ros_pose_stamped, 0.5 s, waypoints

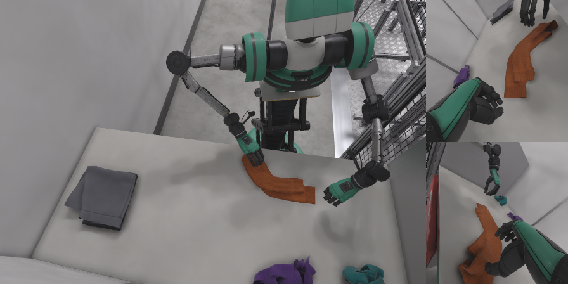R 328 -209 912, 26 18 -95, 79 53 32, 63, tips 15 7 124, 21 85 125, 4 85 125, -12 86 122, -28 88 109. L 533 81 919, -1 0 -100, -31 95 1, 3, tips 15 -38 124, 21 -56 125, 4 -56 125, -13 -57 122, -28 -59 109. Base. Camera 818 -356 1950, -49 -4 -87, 5 100 -8
right_pose: {position: {x: 0.3285, y: -0.2091, z: 0.9122}, orientation: {x: 0.466, y: 0.870, z: 0.142, w: 0.074}}
right_gripper: {position: 0.0626}
right_thumb: {thumb_x: 0.0150, thumb_y: 0.0075, thumb_z: 0.1244}
right_index: {index_x: 0.0209, index_y: 0.0849, index_z: 0.1252}
right_middle: {middle_x: 0.0043, middle_y: 0.0853, middle_z: 0.1248}
right_ring: {ring_x: -0.0121, ring_y: 0.0861, ring_z: 0.1219}
right_little: {little_x: -0.0277, little_y: 0.0878, little_z: 0.1095}
left_pose: {position: {x: 0.5328, y: 0.0805, z: 0.9190}, orientation: {x: 0.158, y: -0.987, z: -0.003, w: 0.005}}
left_gripper: {position: 0.0033}
left_thumb: {thumb_x: 0.0147, thumb_y: -0.0377, thumb_z: 0.1241}
left_index: {index_x: 0.0208, index_y: -0.0556, index_z: 0.1252}
left_middle: {middle_x: 0.0040, middle_y: -0.0564, middle_z: 0.1248}
left_ring: {ring_x: -0.0128, ring_y: -0.0566, ring_z: 0.1216}
left_little: {little_x: -0.0281, little_y: -0.0587, little_z: 0.1094}
base: {forward: 0.0000, left: 0.0000, turn_left: 0.000}

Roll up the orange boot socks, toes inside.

right_pose: {position: {x: 0.3476, y: -0.1981, z: 0.9132}, orientation: {x: 0.463, y: 0.886, z: 0.022, w: 0.010}}
right_gripper: {position: 0.0622}
right_thumb: {thumb_x: 0.0149, thumb_y: 0.0080, thumb_z: 0.1245}
right_index: {index_x: 0.0209, index_y: 0.0857, index_z: 0.1248}
right_ring: {ring_x: -0.0120, ring_y: 0.0862, ring_z: 0.1219}
right_little: {little_x: -0.0270, little_y: 0.0871, little_z: 0.1096}
left_pose: {position: {x: 0.5328, y: 0.0805, z: 0.9189}, orientation: {x: 0.158, y: -0.987, z: -0.003, w: 0.006}}
left_thumb: {thumb_x: 0.0148, thumb_y: -0.0376, thumb_z: 0.1241}
left_index: {index_x: 0.0208, index_y: -0.0552, index_z: 0.1255}
left_middle: {middle_x: 0.0040, middle_y: -0.0565, middle_z: 0.1248}
left_little: {little_x: -0.0280, little_y: -0.0585, little_z: 0.1094}
base: {forward: 0.0000, left: 0.0001, turn_left: 0.000}
